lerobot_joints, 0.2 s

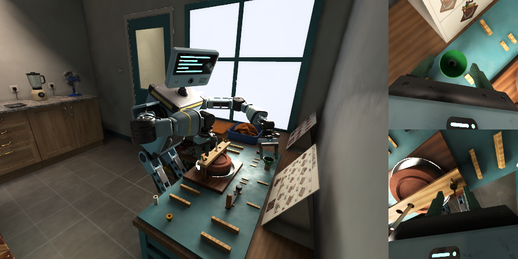R joints 133 53 -97 125 -78 89 88, 403 -215 189, -4 1 -100, -28 -96 0, 46. L joints 123 27 -112 68 -68 47 -21, 684 141 97, 28 -38 -88, -81 -59 0, 86. Torso joints 393. Base. Camera 800 -944 651, -49 79 -35, 85 53 1
{"right_j1.pos": 132.7, "right_j2.pos": 52.7, "right_j3.pos": -97.2, "right_j4.pos": 124.9, "right_j5.pos": -77.7, "right_j6.pos": 88.9, "right_j7.pos": 87.6, "right_grip.pos": 42, "left_j1.pos": 122.9, "left_j2.pos": 27.3, "left_j3.pos": -111.7, "left_j4.pos": 68.1, "left_j5.pos": -68.3, "left_j6.pos": 47.1, "left_j7.pos": -20.9, "left_grip.pos": 78, "t1.pos": 393.4, "forward.pos": 0.0, "left.pos": 0.0, "turn_left.pos": 0.0}

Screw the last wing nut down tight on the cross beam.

{"right_j1.pos": 133.9, "right_j2.pos": 52.1, "right_j3.pos": -98.4, "right_j4.pos": 124.7, "right_j5.pos": -79.4, "right_j6.pos": 87.9, "right_j7.pos": 86.5, "right_grip.pos": 42, "left_j1.pos": 123.1, "left_j2.pos": 27.4, "left_j3.pos": -111.7, "left_j4.pos": 68.2, "left_j5.pos": -68.3, "left_j6.pos": 47.2, "left_j7.pos": -20.8, "left_grip.pos": 78, "t1.pos": 392.5, "forward.pos": 0.0, "left.pos": -0.1, "turn_left.pos": 0.0}
